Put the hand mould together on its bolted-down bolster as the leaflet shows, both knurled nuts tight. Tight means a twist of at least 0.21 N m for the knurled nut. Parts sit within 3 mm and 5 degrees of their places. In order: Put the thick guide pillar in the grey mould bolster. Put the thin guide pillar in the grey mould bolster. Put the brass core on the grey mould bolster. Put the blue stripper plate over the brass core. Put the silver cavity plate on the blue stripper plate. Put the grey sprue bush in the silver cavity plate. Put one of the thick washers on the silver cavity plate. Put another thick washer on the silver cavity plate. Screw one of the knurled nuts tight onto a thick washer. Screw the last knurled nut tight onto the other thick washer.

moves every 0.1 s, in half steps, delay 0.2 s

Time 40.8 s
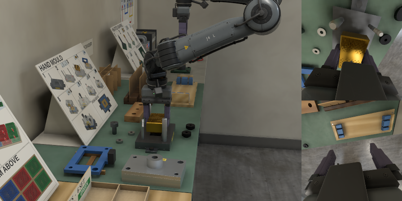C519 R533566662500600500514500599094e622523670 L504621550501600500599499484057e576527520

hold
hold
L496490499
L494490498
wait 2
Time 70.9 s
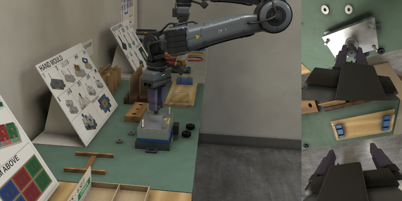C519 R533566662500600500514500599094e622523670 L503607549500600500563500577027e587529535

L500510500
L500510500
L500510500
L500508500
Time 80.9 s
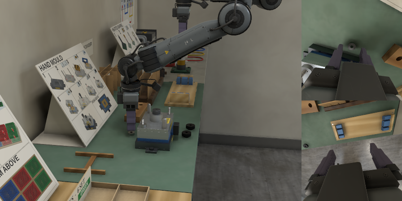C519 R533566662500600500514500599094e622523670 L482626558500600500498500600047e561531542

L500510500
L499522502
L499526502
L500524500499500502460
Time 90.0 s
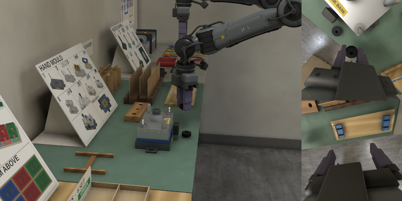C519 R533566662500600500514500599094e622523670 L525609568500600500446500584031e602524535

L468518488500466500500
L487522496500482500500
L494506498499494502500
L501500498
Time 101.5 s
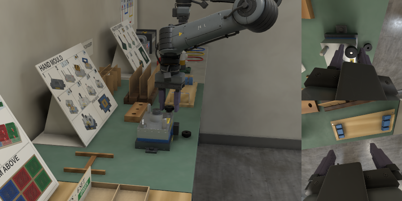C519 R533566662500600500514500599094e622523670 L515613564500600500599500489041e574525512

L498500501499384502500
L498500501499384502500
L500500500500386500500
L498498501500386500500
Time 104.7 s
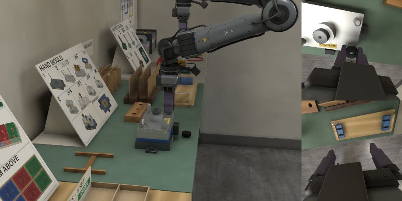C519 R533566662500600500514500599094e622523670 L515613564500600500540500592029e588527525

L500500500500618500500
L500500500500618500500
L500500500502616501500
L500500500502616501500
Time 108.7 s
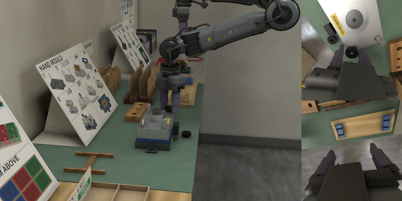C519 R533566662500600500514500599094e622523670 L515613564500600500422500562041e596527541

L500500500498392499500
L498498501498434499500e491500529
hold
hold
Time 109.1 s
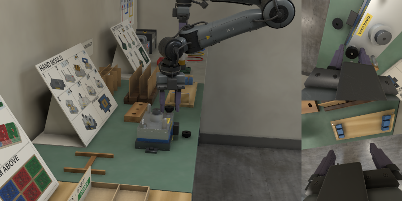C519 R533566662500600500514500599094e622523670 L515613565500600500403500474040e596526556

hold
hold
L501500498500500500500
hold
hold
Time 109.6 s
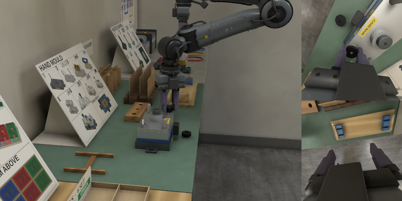C519 R533566662500600500514500599094e622523670 L515613565500600500404500471029e596526556

L501500498500550500500
L501500498500600500500
L501500498500616500500
L501500498500618500500
L499502498500618500500
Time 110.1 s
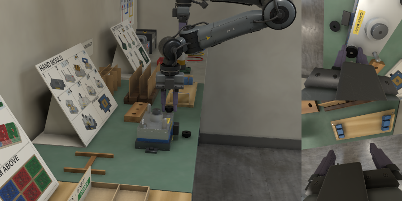C519 R533566662500600500514500599094e622523670 L515613565500600500402500519029e596527550

L498502499500618500500
L498502499499618502500
L498502499499618502500
L498502499499618502500
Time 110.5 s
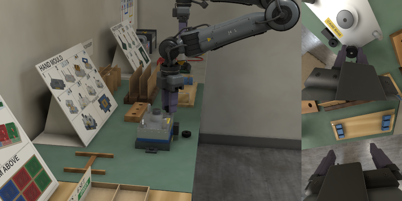C519 R533566662500600500514500599094e622523670 L515613564500600500463500593029e595527535

L500502500499618502500e467500444
L500502500499618502500
L500502500500618500500
L499502502500618500500
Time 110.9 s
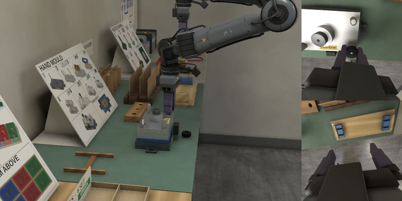C519 R533566662500600500514500599094e622523670 L515613564500600500540500592029e590527527

L499502502500618500500
L499502502500618500500
L499502502502618501500
L501502502502618501500
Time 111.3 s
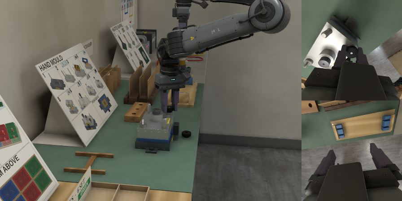C519 R533566662500600500514500599094e622523670 L515613564500600500596500527029e580526516

L501502502502620501500
L501502502500618500500
L502502501500616500500
L502502501502618501500
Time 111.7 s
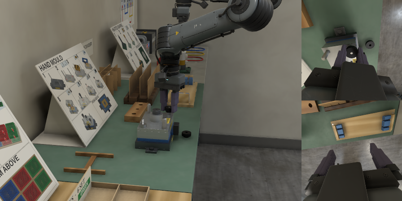C519 R533566662500600500514500599094e622523670 L515613564500600500574500432029e559521504

L502502501502618501500
L502502501502616501500
L502502501502616501512
L502502501502616501500e458478494
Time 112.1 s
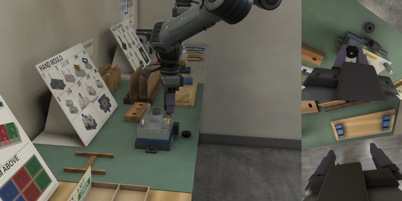C519 R533566662500600500514500599094e622523670 L514613564500600500504500400029e548516500

L502502499500608500500
L502502499500566500500
L500500500502514501500
L499498502502454501500
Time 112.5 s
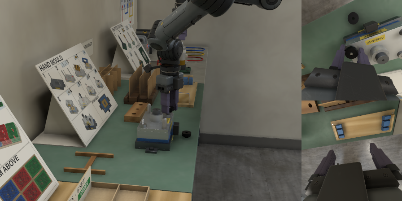C519 R533566662500600500514500599094e622523670 L515614564500600499430499429041e538511499

L499498502500406500500
L501500502500386500500
L499500502500384500500
L499500502500384500500e557526513
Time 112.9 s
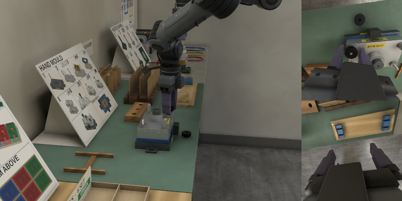C519 R533566662500600500514500599094e622523670 L515614564500600500478500402041e544514499

L500500500500382500500
L502502501500384500500
L500500500500384500500
L498500501500384500500e569526533
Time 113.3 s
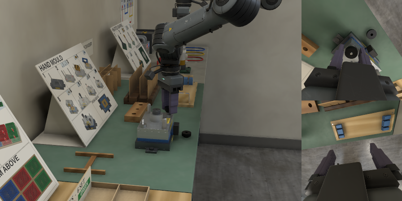C519 R533566662500600500514500599094e622523670 L515614564500600501554500416041e553518501

L499500502498384499500
L502500501498384499500
L498500499500386500500
L498500499500384500500
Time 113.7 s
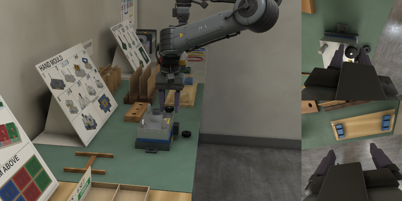C519 R533566662500600500514500599094e622523670 L515614565500600500599500489041e568523508

L500500500498384499500
L500500500498384501500
L498500501499386502500
L498500499499386502500
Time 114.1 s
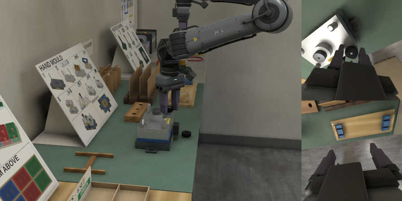C519 R533566662500600500514500599094e622523670 L515614564501600500570499571041e583527519

L499500502500386500500
L499498502500386500500
L498498501498384501500
L500500500498386501500
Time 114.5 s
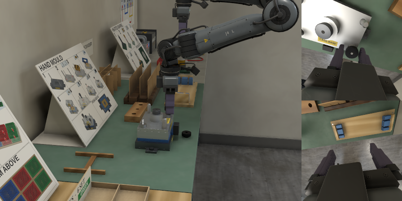C519 R533566662500600500514500599094e622523670 L515614564500600501489499599041e592527530

L500500500500386500500
L500500500500384500500
L498500499498384499460
L498500499498386499500
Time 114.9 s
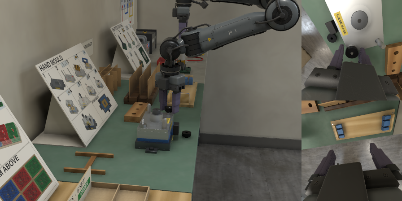C519 R533566662500600500514500599094e622523670 L515614564500600501415500553041e596527541

L498500501498394501500
L499500502498434501500
hold
L501500498500498500500
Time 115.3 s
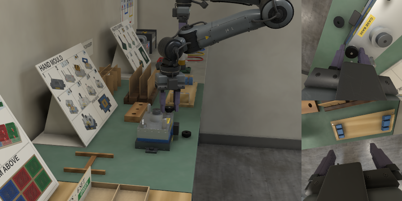C519 R533566662500600500514500599094e622523670 L515614565500600500404500472031e596526556

hold
hold
hold
hold
hold
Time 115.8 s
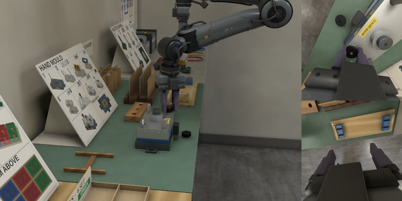C519 R533566662500600500514500599094e622523670 L515614565500600500404500471029e596526557

L501500498500548500500
L501500498500594500500
L501500498500606500500e502504430
L500500500500608500500
L500500500500610500500
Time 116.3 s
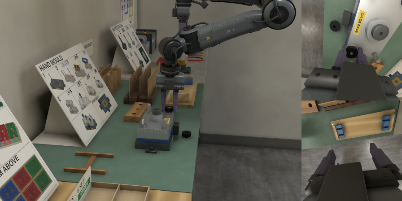C519 R533566662500600500514500599094e622523670 L515614564500600500401500516029e596527550

L500500500500610500500
L500500500499608502500
L500500500499608502500
L500500500500610500500
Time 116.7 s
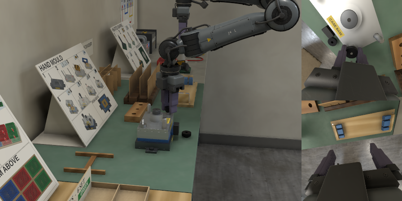C519 R533566662500600500514500599094e622523670 L515614564500600500445500583029e595527538

L500500500500610500500
L500500500500610500500
L500500500500610500500
L500500500499608502500
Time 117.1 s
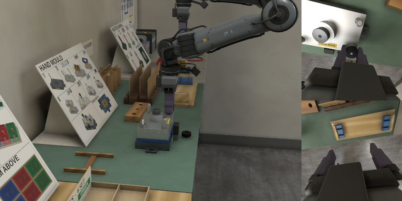C519 R533566662500600500514500599094e622523670 L515614564500600500535500594029e589527526

L500500500499608502500
L500500500500610500500
L500500500500610500500
L500500500500608500500
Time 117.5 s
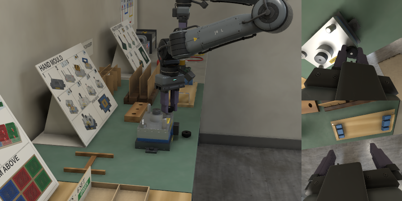C519 R533566662500600500514500599094e622523670 L515614564500600500593500537029e579526516

L502500501500608500500
L502500501500608500500
L502502501500608500500
L502502501502608501500
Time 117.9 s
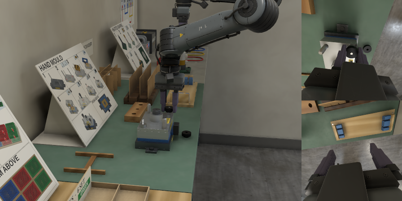C519 R533566662500600500514500599094e622523670 L515614564500600500594500466029e568523508

L502502501502606501500
L502502501500608500500
L502500501500482500500
hold
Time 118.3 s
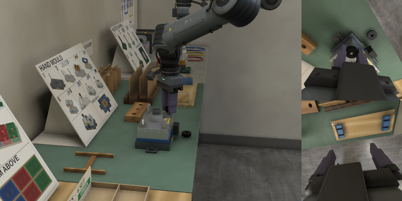C519 R533566662500600500514500599094e622523670 L515614564500600500540500408030e553518501

hold
hold
hold
L500500500500506500500
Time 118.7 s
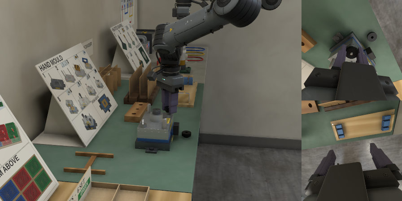C519 R533566662500600500514500599094e622523670 L515614564500600500555500416030e554518501

L501500498500514500500
hold
hold
hold
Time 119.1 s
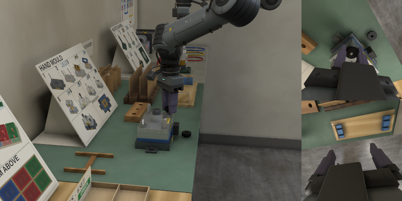C519 R533566662500600500514500599094e622523670 L515614564500600500549500413030e553518501

L500500500500536500500
L500500500500574500500
L498500499500588500500e463484491
L500500500500474500500
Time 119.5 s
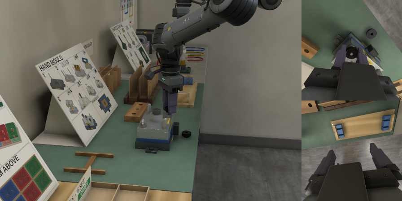C519 R533566662500600500514500599094e622523670 L515614565500600500533500406031e551517501

hold
hold
L502500501
hold
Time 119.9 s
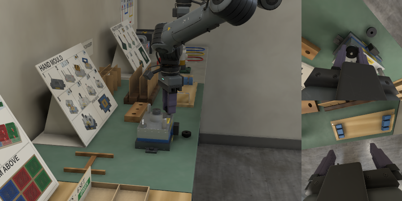C519 R533566662500600500514500599094e622523670 L515614564500600500536500407030e551517501

L502500501500504500500
L502500501500510500500
L502500501500516500500
hold
hold
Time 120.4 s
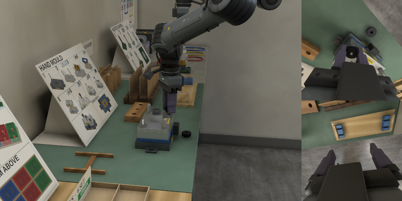C519 R533566662500600500514500599094e622523670 L515614564500600500533500405030e551517500

L500500500500502500516
hold
hold
hold
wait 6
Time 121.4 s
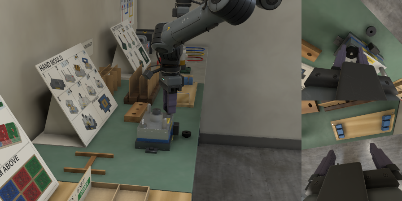C519 R533566662500600500514500599094e622523670 L515614564500600500530500405035e550517500

hold
hold
L506470495500502500508
L516446490500504500500
L542460471500516500500
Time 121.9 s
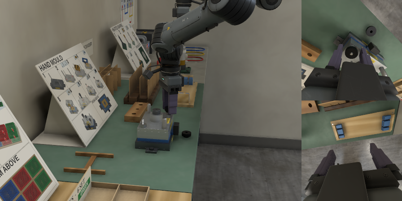C519 R533566662500600500514500599094e622523670 L515611564500600500529500404046e550516499

L565494457501528498500
L565540459501534498500
L544576471500534500500
L525584485500522500500
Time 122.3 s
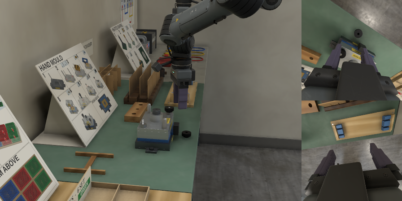C519 R533566662500600500514500599094e622523670 L525608557500600500515500401054e553511492

L511570493
L501540498
hold
hold
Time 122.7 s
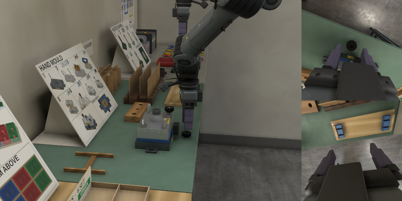C519 R533566662500600500514500599094e622523670 L530624554501600500501500400054e554512492

hold
L502514501
L501528502
L501530502
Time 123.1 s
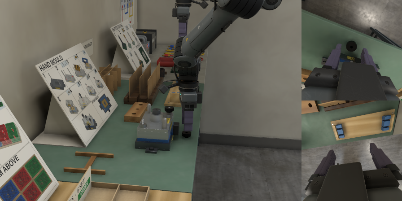C519 R533566662500600500514500599094e622523670 L530625554501600500502500400054e554512492

L498528499499500502460
L500520500499500502460
L502510501500500500460
L500504500500500500460
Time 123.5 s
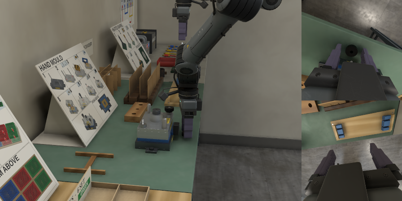C519 R533566662500600500514500599094e622523670 L530632554500600500502500400051e554515496

L499502498500500500464
hold
hold
hold
hold
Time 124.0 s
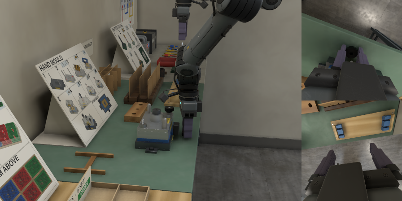C519 R533566662500600500514500599094e622523670 L530632555500600500501500400031e554515496

L498472499500490500500
L498440499500476500500
L499416498500454500500
L498404499501436498500
L492400498501430498500
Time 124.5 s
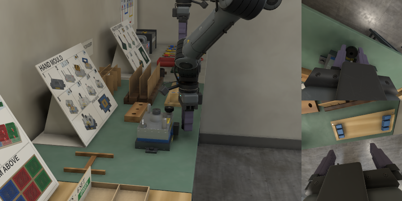C519 R533566662500600500514500599094e622523670 L529621554500600500521500402031e557511491

L478408489500430500500
L450444472498430499500
L422482460499428498500
L411498457501428498500e489520522
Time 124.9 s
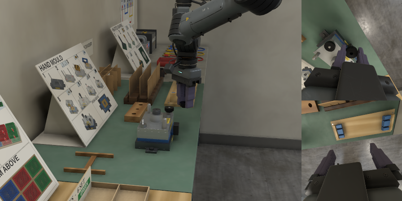C519 R533566662500600500514500599094e622523670 L526603552499600501562501422031e562509487

L409500454500428500500e486518525
L410504452500428500500
L413508455500432500500
L431520465500450500500
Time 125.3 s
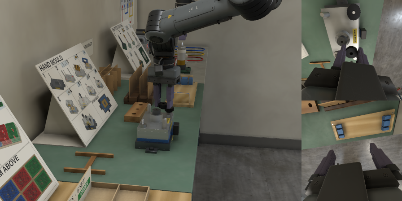C519 R533566662500600500514500599094e622523670 L504603541500600501597500474031e559513493

L451530475498468499500
L475522486498484501500
L491508495499496502500
hold
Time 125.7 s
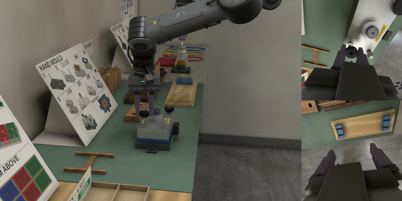C519 R533566662500600500514500599094e622523670 L493608536501600501600499501031e554515497

hold
hold
hold
L500502500
L500506500
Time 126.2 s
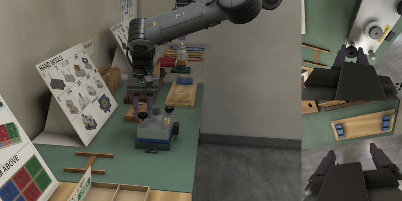C519 R533566662500600500514500599094e622523670 L492608535500600501600500501031e554515497

L499510502
L499512502
L500512500
L502510501
